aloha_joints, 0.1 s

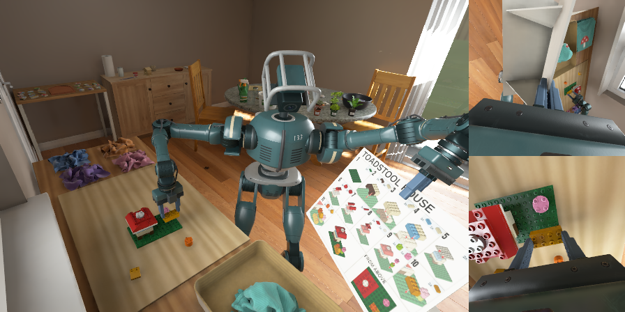R joints 74 94 -79 118 -91 86 -19, 330 -435 93, -1 0 -100, -69 72 0, 57. L joints 131 39 -112 52 138 -99 34, 541 279 430, 13 -48 -87, 24 -83 50, 3. Torso joints 307. Base. Camera 1103 -117 828, -86 -7 -50, -10 99 3
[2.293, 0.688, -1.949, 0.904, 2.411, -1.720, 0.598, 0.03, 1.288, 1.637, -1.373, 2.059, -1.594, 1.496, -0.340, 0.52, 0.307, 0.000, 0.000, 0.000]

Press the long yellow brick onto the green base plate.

[2.294, 0.690, -1.948, 0.905, 2.414, -1.718, 0.598, 0.00, 1.241, 1.627, -1.408, 2.056, -1.635, 1.422, -0.317, 0.42, 0.307, 0.000, 0.000, 0.000]
